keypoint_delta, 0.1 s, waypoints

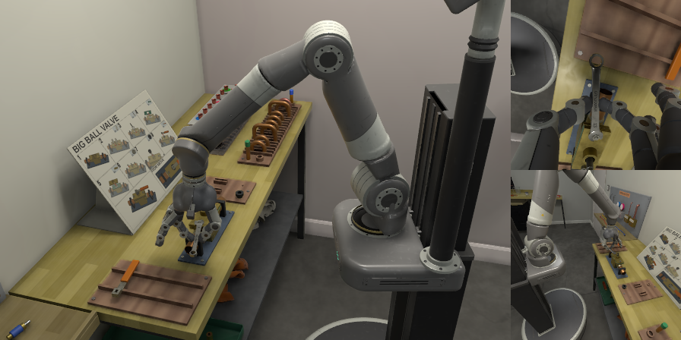R -197 844 1058, -8 100 1, -100 -8 6, 7, tips 0 -17 175, 30 95 176, 0 13 177, -30 94 176. Base. Camera 932, -2 52 85, 100 4 0

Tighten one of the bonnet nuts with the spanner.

R486500500493500501507500507t500510496i500500500m500484493r500500500 B500500500
